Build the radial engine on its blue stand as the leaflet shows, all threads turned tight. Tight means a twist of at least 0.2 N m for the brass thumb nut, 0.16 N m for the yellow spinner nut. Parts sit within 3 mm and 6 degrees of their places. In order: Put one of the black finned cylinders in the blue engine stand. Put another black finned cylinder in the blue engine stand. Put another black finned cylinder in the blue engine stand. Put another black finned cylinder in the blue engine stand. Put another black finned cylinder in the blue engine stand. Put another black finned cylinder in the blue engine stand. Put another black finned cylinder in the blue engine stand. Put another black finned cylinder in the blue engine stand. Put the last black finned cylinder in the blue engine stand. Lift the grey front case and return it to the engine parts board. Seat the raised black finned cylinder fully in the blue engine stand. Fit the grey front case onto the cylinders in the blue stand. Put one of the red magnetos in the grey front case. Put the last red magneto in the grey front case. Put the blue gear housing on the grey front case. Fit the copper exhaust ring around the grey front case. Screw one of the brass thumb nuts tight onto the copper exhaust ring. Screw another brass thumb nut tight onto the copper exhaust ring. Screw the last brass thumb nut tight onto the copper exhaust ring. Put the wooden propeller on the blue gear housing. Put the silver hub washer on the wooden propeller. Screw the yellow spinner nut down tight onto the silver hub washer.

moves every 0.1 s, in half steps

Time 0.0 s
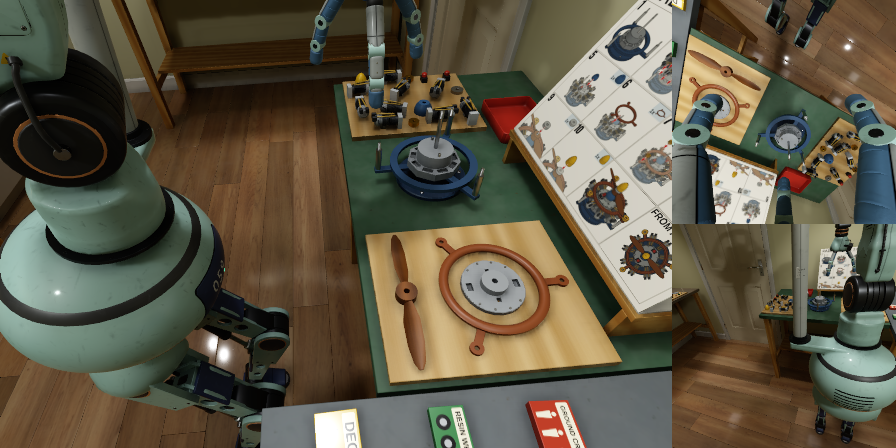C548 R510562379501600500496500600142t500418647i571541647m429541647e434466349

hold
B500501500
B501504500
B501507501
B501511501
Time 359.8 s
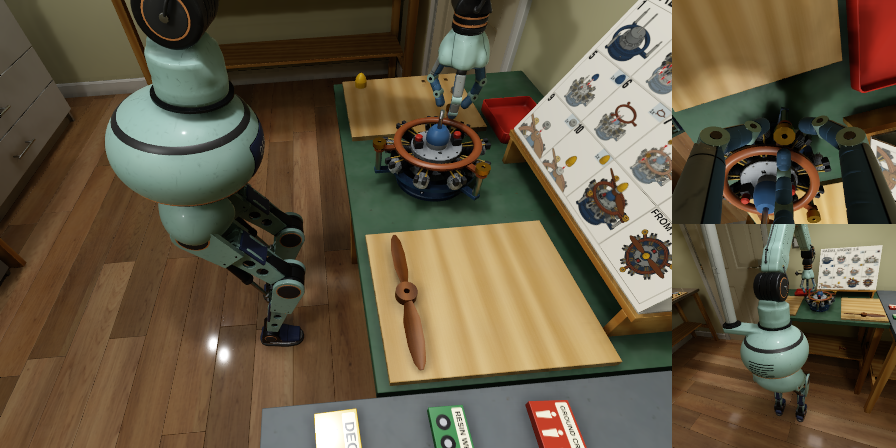C548 R557610431501600500581499441039t500473647i524514647m476514647e491490436

R500500500501382501500
R500500500501382501500
R500500500500384500500
R500500500500384500500
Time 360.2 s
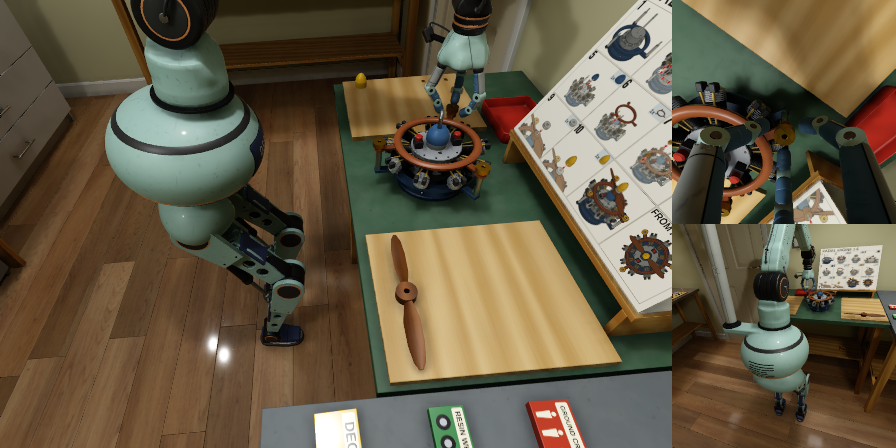C548 R557610431501600500597499525039t500473647i524514647m476514647e491490436

R500500500500382500500
R500502500500382500500
R500500500500382500500
R499500501500380500500
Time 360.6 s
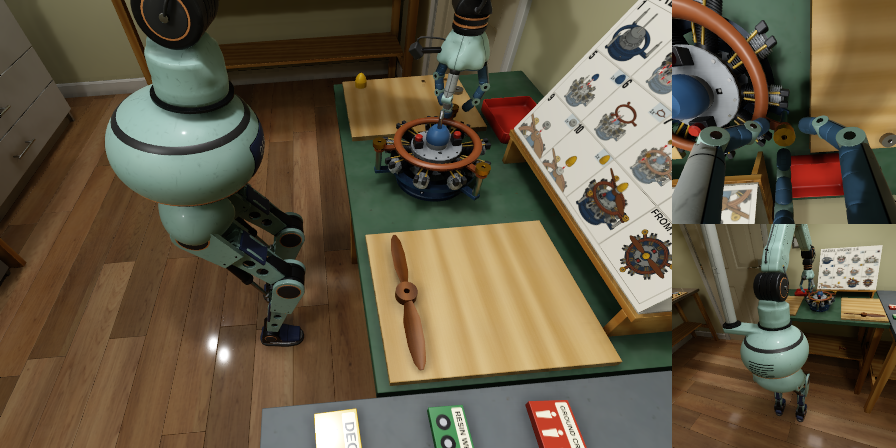C548 R557611431500600500551500586039t500473647i524514647m476514647e491490436

R500500500500382500500
R500500500500382500500
R500500500500384500500
R500502500500384500500
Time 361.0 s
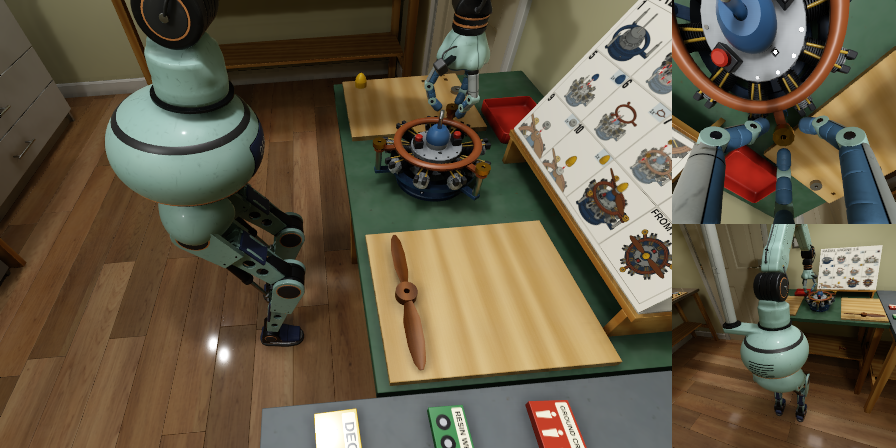C548 R557611431500600500456500590039t500473647i524514647m476514647e491490436

R500502500500384500500t500513500i489494500m511494500
R500502500500382500500
R500502500500410500500t500504499i496498499m504498499
R500500500500456500500t500509495i489493494m511493494
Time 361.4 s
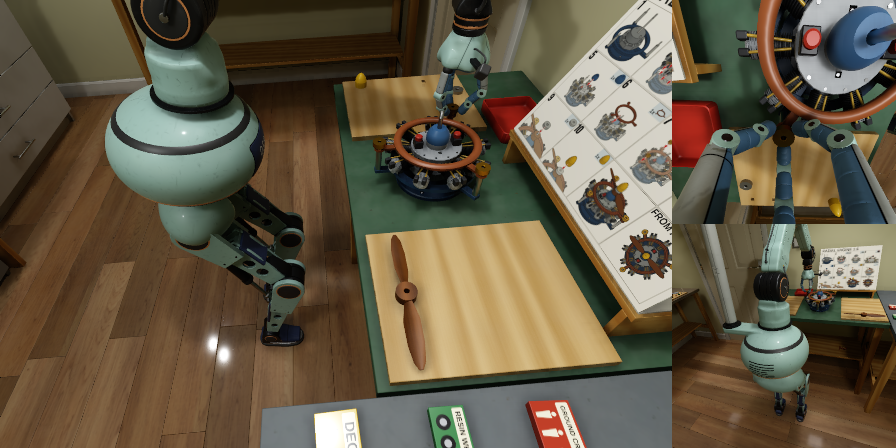C548 R557611431500600500407500537024t500480647i517510647m482510647e492490436

R499500501t500519489i478487485m523487484
Rt500529482i468481474m534481473
Rt500532479i465480469m537479468
R500498500500528500500
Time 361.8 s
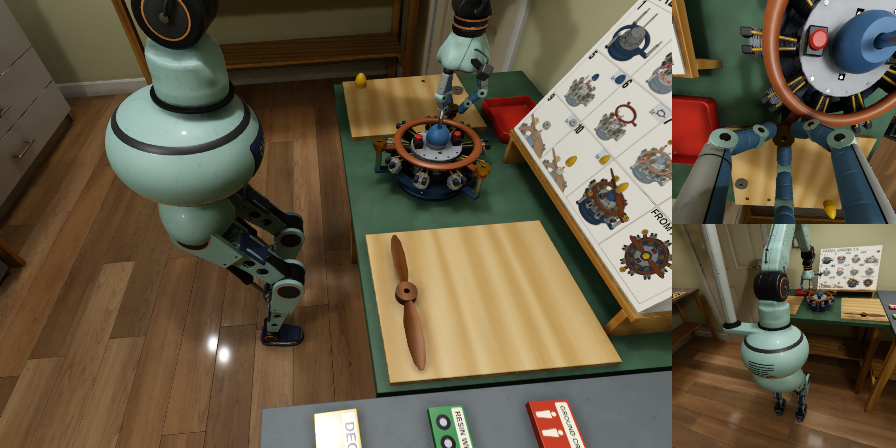C548 R557611431500600499406501535018t500483646i515508645m485509645e492490436

R500498500500574500500
R500498500500606500500i464481470m534478470
R499498499500616500500i463482470m533477470
R499498499500618500500
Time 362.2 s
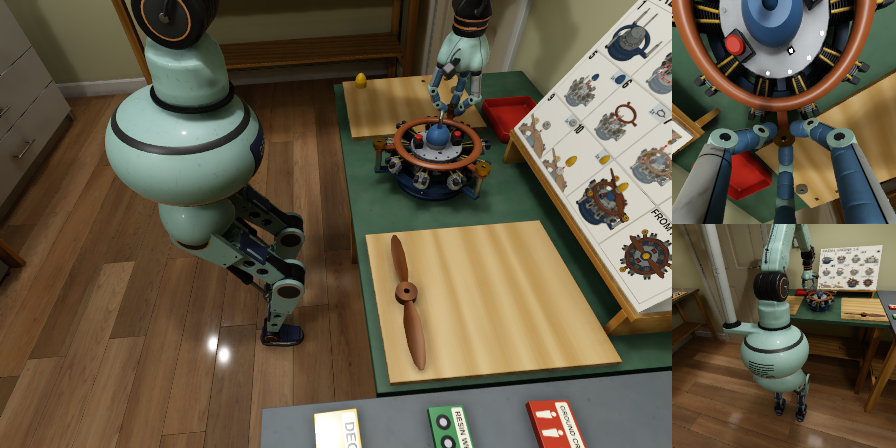C548 R557611431500600500460500592018t500483645i516507645m487510645e492491436

R497498500500618500500
R497498500500618500500
R500498500500618500500
R500498500500620500500i463483470m533476470
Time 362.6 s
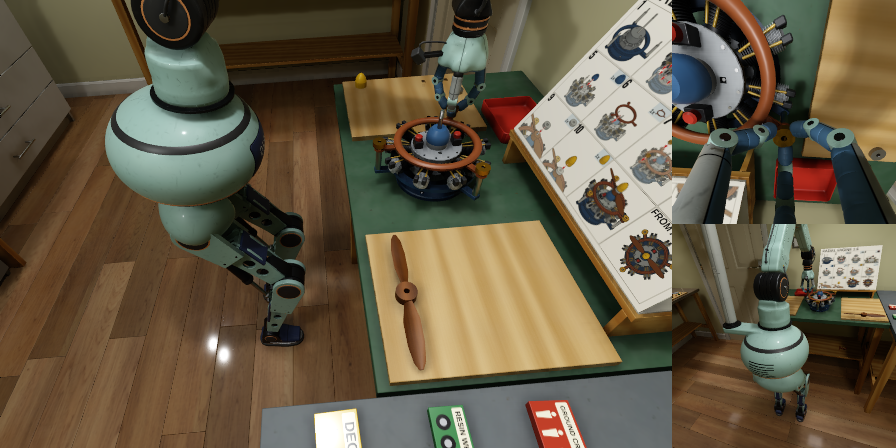C548 R557611431501600500546500589018t500483645i516507645m486510645e492491436

R497498500500618500500
R497498500500618500500
R500498500500618500500
R500498500500618500500
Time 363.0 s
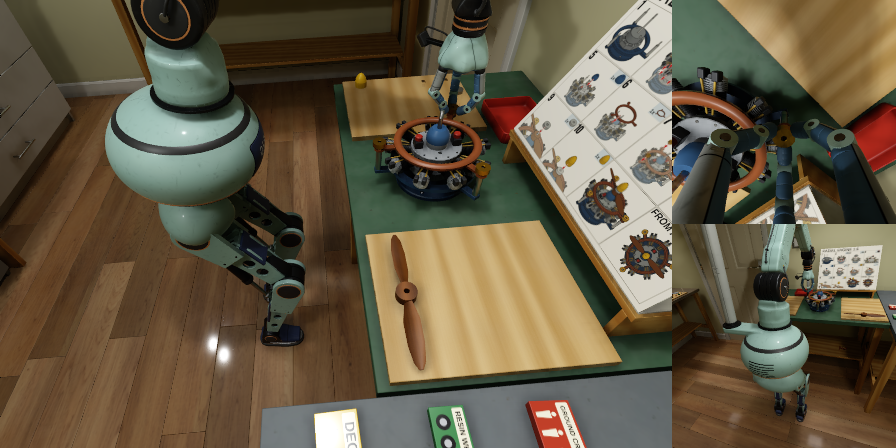C548 R557612431501600500595499531018t500483645i515508645m486509645e492490436

R500498500500616500500
R500498500500618500500m533476469
R499498501500618500500
R499498501500616500500
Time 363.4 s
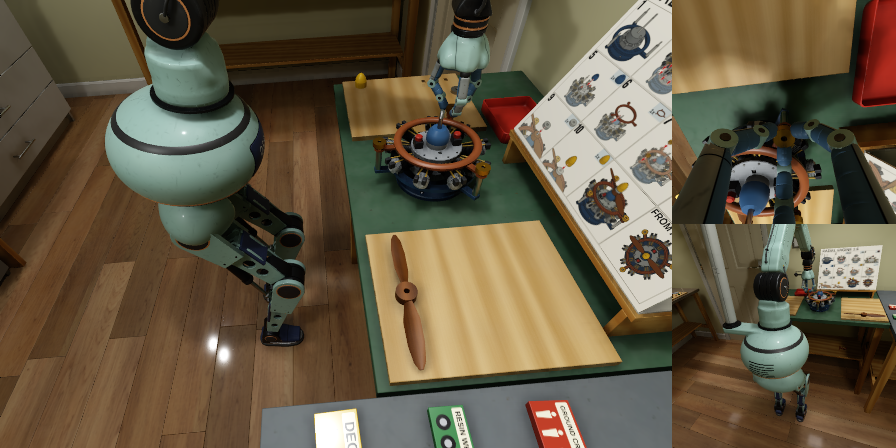C548 R557612431501600500578499437018t500483645i515508645m485509645e492491436

R499498499500618500500
R499498499500618500500
R499498501499618499500
R499498501499620499500
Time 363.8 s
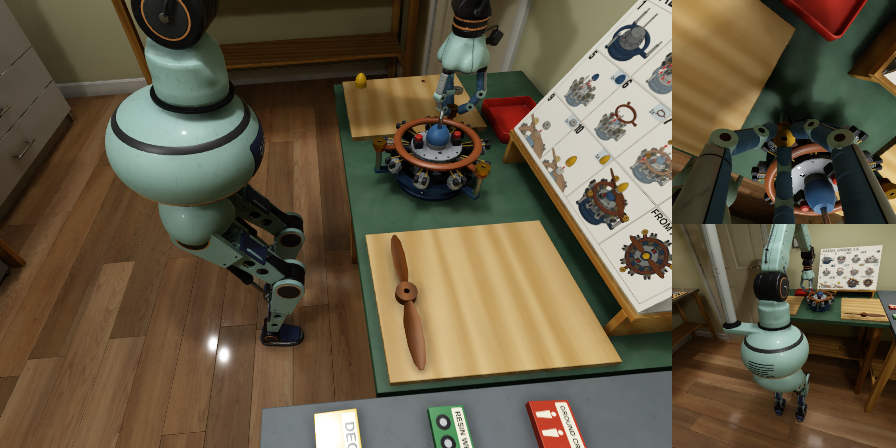C548 R557612431501600499499499400018t500483645i515508645m485509645e492490436

R500498500500618500500
R500498500500616500500
R499498501500616500500
R499498501500618500500
